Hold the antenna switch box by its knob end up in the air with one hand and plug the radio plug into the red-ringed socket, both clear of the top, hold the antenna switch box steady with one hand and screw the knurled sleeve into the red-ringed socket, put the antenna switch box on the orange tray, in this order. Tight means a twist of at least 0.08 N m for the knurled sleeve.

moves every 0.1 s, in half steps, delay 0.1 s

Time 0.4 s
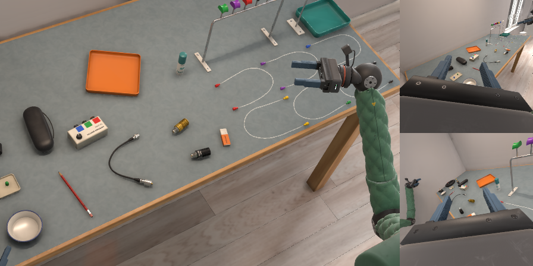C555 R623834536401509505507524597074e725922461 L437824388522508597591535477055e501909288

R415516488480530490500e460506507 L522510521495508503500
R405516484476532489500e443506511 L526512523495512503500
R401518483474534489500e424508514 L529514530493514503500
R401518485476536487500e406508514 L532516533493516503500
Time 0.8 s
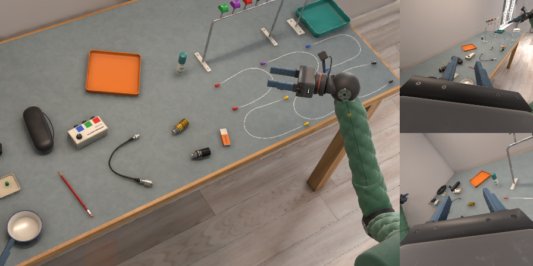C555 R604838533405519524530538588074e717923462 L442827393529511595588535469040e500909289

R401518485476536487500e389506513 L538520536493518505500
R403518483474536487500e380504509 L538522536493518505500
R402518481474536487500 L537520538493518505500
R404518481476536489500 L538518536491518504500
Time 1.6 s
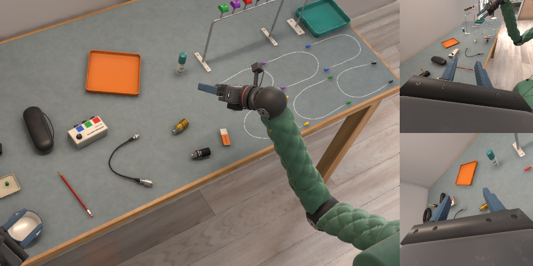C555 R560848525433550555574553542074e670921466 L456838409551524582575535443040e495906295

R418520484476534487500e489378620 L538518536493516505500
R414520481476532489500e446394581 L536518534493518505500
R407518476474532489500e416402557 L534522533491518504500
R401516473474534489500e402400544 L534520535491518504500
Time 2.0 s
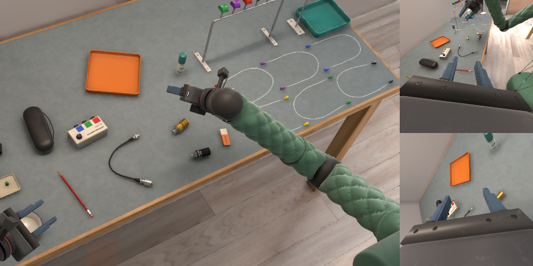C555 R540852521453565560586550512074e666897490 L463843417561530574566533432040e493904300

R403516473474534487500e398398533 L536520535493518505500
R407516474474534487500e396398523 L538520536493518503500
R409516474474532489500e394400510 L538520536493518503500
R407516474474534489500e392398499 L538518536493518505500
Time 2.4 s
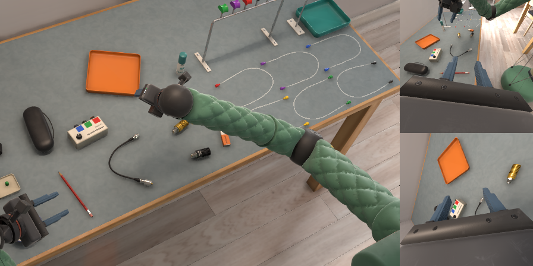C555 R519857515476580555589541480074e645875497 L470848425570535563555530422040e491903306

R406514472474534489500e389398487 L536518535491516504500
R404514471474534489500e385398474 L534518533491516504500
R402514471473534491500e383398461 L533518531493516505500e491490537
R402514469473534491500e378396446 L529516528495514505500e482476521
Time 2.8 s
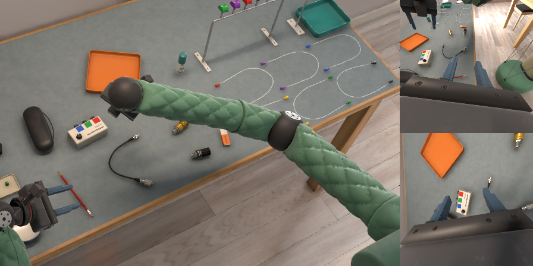C555 R497861510498590543583526450074e622853496 L477853433576541551544527414040e489901314

R410514470475532491500e381402432 L524512523495512503500e478472510
R416514471477530492500e380414414 L523508519496510501500e486482518
R423518475479526494500 L521508516496508501500
R435534479481522494500 L519506518497508504500e493490525
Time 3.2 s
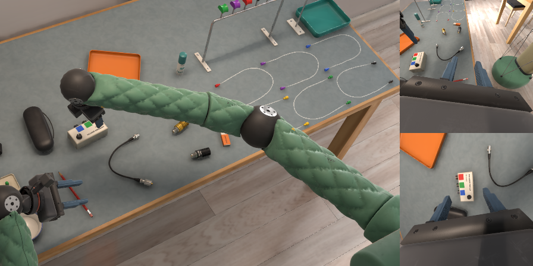C555 R478865504514596525569509428074e599832483 L482857438579544542535524410040e485897317

R452554483485518495500 L515506515497508504500e489484516
R476560489492510498500 L514504513498506502500e486482509
R499554496 L512502511498504502500e488482508
R510542502 L513502509498504502500e494490509
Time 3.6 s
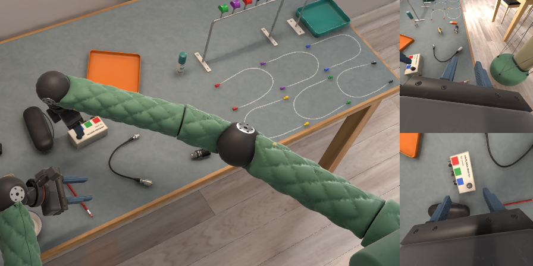C555 R469876501520597515561500420074e582828465 L484858442581546537530522407040e483893319

R508526500 L509500506
R505514495 L506498501
L502496498
hold
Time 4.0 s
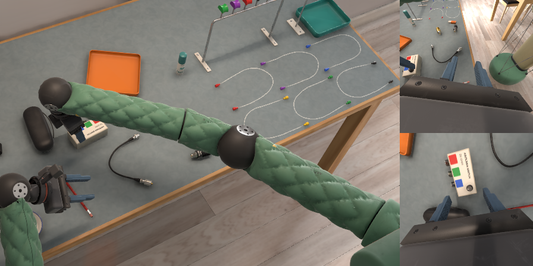C555 R469882502519597515561500421074e583832465 L486859443581547536529522407040e482892319

hold
hold
hold
R505496497 L504496501
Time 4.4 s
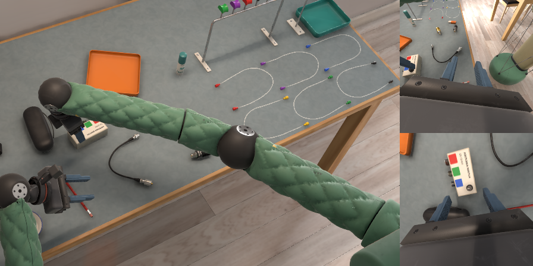C555 R469882502519597515561500421074e583832465 L486859443581546536529522407040e482892319

L506494501
hold
R507496497 L504494499
hold
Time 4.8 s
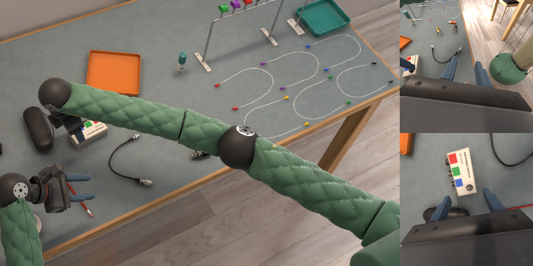C555 R469882502519597515561500421074e583832465 L486859443581546536529522407040e482892319

hold
R506508499
R508522500
R510538500
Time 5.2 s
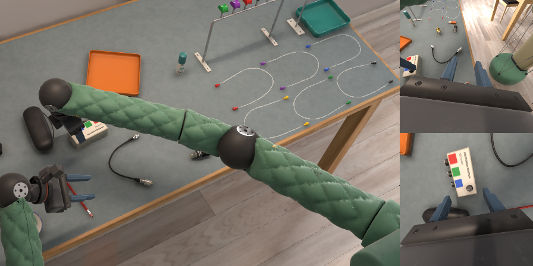C555 R469884502519597515561500421074e583833465 L486859443581546536529522407040e482892319

R510546502498502502500
R510546502
R512536502
R510524500
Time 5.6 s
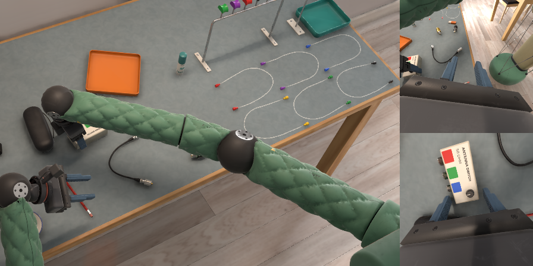C555 R470894503519597514561499420074e584837465 L486859443581546536529522407040e482892319

R508516500
hold
R507498497
R507496497500500500460
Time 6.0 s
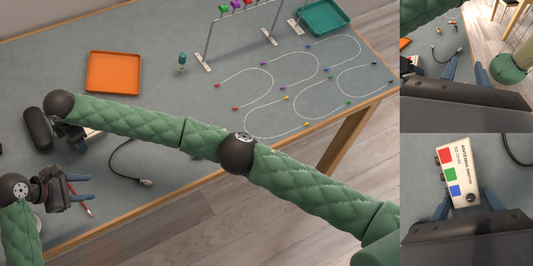C555 R471897503519597514561500420074e584839465 L486859443581546536529522407040e482892319

R507496497500500500460
R507496497500500500460
R507496497500500500460
R507496497500500500490
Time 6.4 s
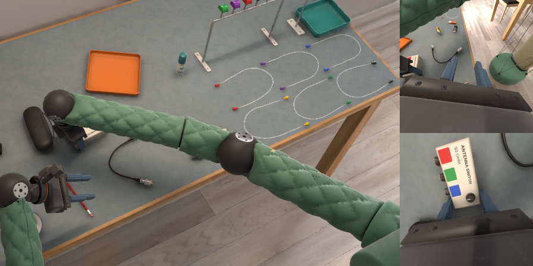C555 R471897503519597514561500420055e585840465 L486859443581546536529522407040e482892319

R507496497500500500490
R505496497500500500490
hold
hold
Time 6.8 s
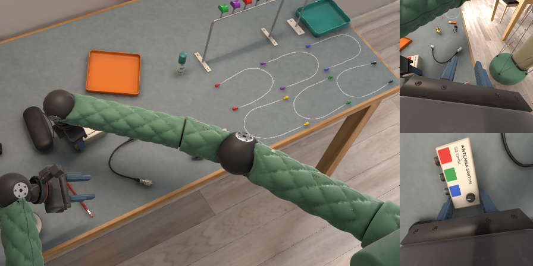C555 R471897503519597514561500420055e585840465 L486859443581546536529522407040e482892319

hold
R507496497
hold
hold
R506480499
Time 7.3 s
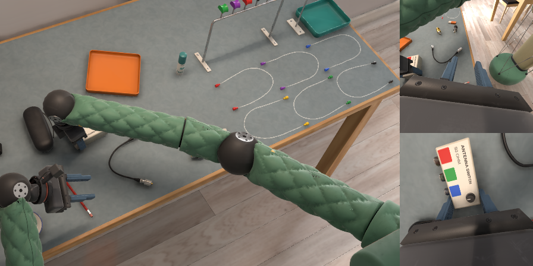C555 R471897503519597514561500420055e585840465 L486859443581546536529522407040e482892319

R506460499
R508436500502498500500
R516422501504492501500 L504496501
R537426511508480502500 L511500506498504502500
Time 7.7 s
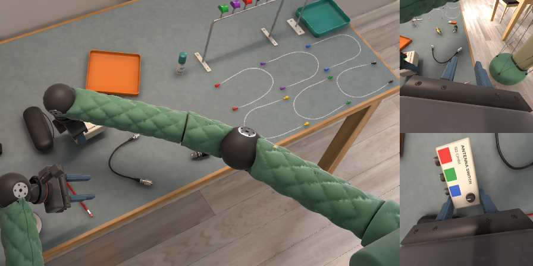C555 R471888503519597515562501421055e586837468 L486859443581546536529522407040e482892319

R557438519514468503500 L518506514498508502500
R573456524516462503500 L527512528495512503500e491484537
R579468525518456501500 L536522537491518504500e481468543
R581476524520454502500 L542528545489524506500e477456557
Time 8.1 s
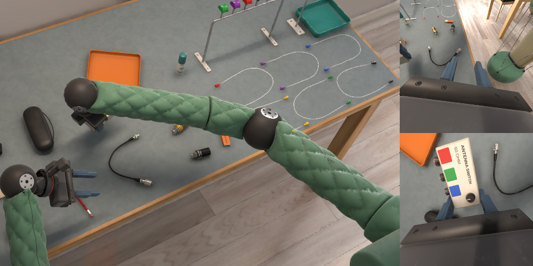C555 R483877508511595529578510439055e602837485 L490861447583549528522519404040e481891323

R583476524522452502500 L551534555489528506500e481454576
R583476526520452502500 L555536562488530508500e479442586
R581478526520454504500 L556536560486530508500e483438588
R581478524520452504500 L554538557486530508500e490440594
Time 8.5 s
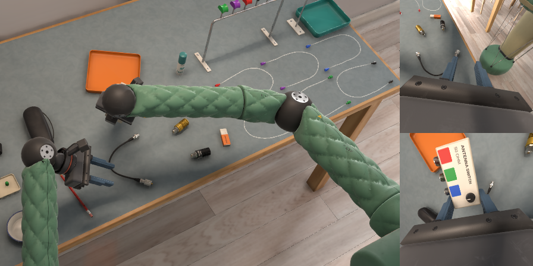C555 R500873513495589545594519472055e625837502 L500869460584554506500511401040e476880336

R581478522520452502500 L554540557488530508500e495438597
R581476522522452502500 L548542546491524506500e502452584
R579476522522454504500 L541544532493516505500e506466564
R579476522520454504500 L533546517495510503500e508484542
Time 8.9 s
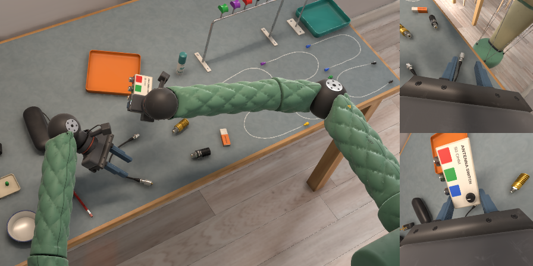C555 R517869519475581553597523511055e651835513 L511879471581557484480501402040e474867353

R576476519520454504500 L524538503e508502520
R572478518520456504500 L517532497
R568480515518460503500 L511522496
R558482515514466503500 L509510498
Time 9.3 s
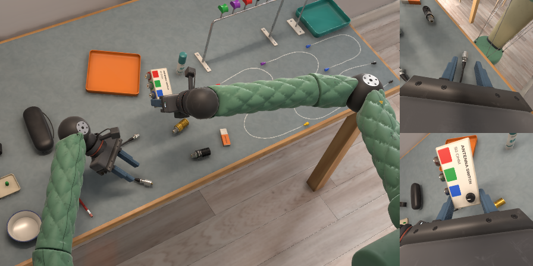C555 R533864523455573552587521545055e678832520 L515888472580557481477500403040e474866356

R544486513512474502500
R533488508510480502500
R524490503506488501500 L500498500
R514492503504494503500
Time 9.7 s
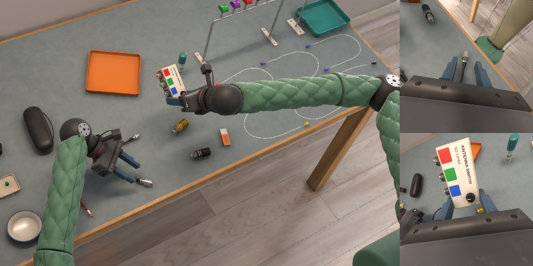C555 R542862525445568548576518562055e695831520 L516889472580557481477500403040e475867356

hold
R502496498
hold
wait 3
R501494496 L499498496
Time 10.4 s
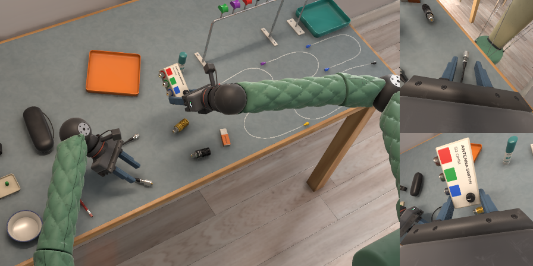C555 R543862526444567548575518563055e698831520 L516889472580557481477500403040e475867356

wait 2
R502494498
hold
L503498496500502500494
L509508498
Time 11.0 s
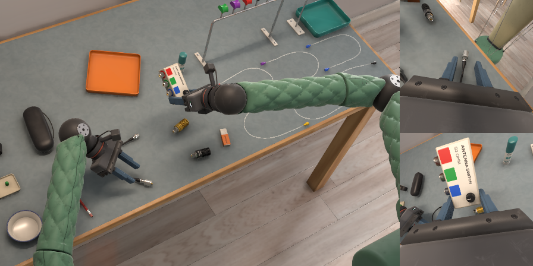C555 R543862526444567548575518563055e698831520 L516889472580557481477500403040e475867356

L517518497500500502500
L523526496
L524526494
L519520496
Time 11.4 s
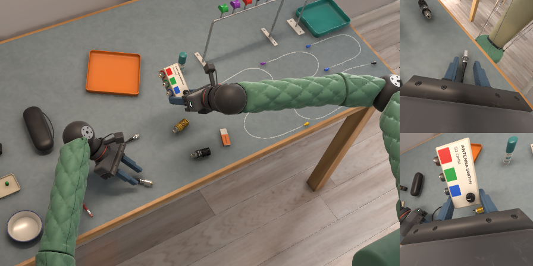C555 R543862526444567548575518563055e698831520 L518893471579558480476499403034e475869355

L513512496
L507504497
hold
L500498498502500500466
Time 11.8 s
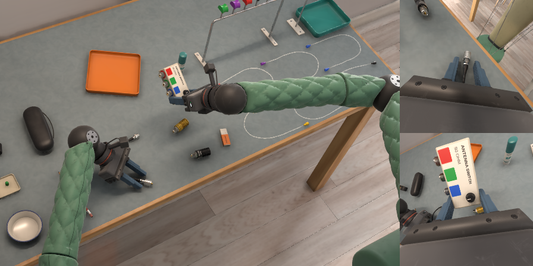C555 R543862526444567548575518563055e698831520 L521897471579558480476499403034e476871355

hold
hold
hold
hold
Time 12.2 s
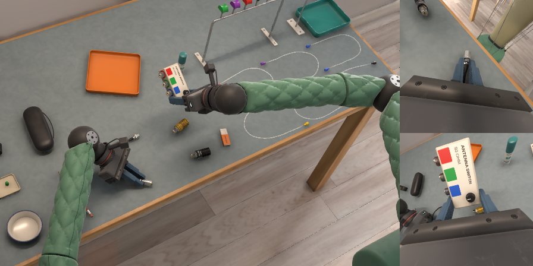C555 R543862526444567548575518563055e698831520 L521897471579558481476500403012e476871355

hold
L502480498
L502462498
L500438498
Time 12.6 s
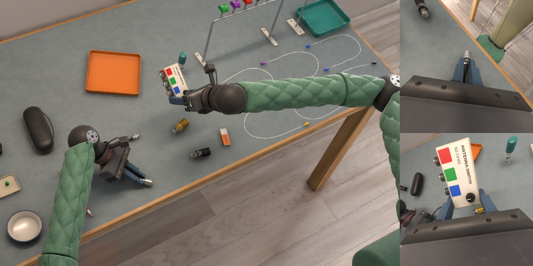C555 R543862526444567548575518563055e698831520 L521894471579558481476500403012e476871355

L502420502500498500500
L500406520500488502500
L499408538499478504500
L494414560499468506500e495458534
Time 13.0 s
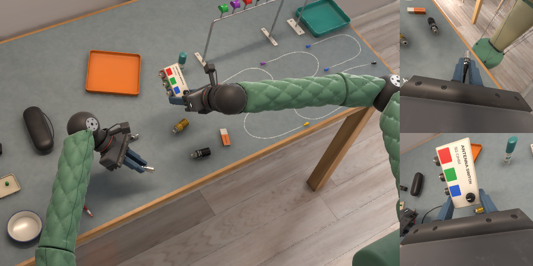C555 R543861526444567548575518563055e698831520 L521878474579559485482500402012e474865356

L492426572498460508500
L491438578498456508500
L489446579498456508500
L489448579500454508500
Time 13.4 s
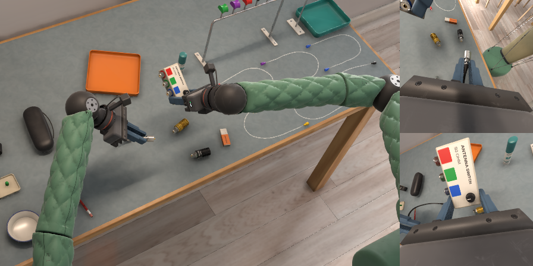C555 R543862526444567548575518563055e698831520 L519863490577563507511497401012e472856361

L489448577500454508500
L489450577500456508500
L489450579500456510500
L490456571498460510500
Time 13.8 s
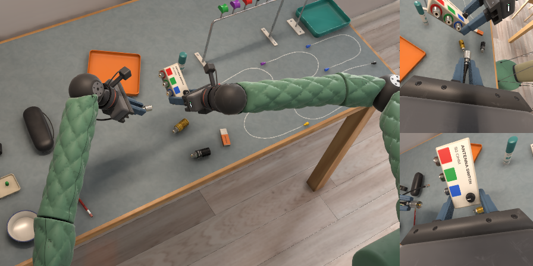C555 R543862526444567548575518563055e698831520 L516852507567568530543498410012e473849367

L494462564498464508500
L503472556501472506500e514474541
L512482545501482504500e515480538
L515492527502490502500e516494534
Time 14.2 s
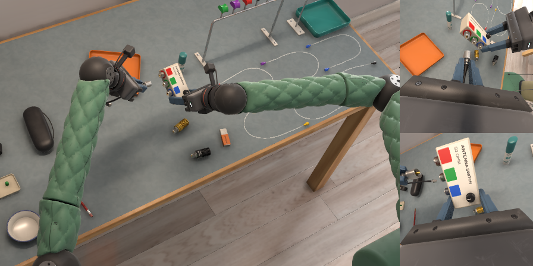C555 R543862526444567548575518563055e698831520 L515846521555571544562500422012e474842374

R501496496502498500500 L515498515
L509500506
hold
hold
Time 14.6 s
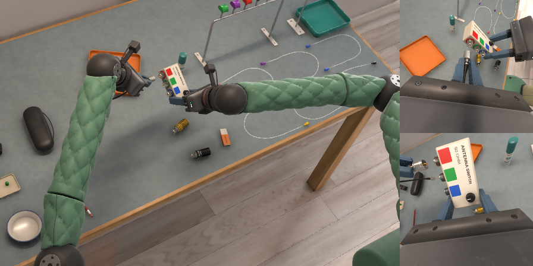C555 R543862525443567548575518564055e698831520 L518846524553571546565501424012e475840378

hold
hold
hold
hold
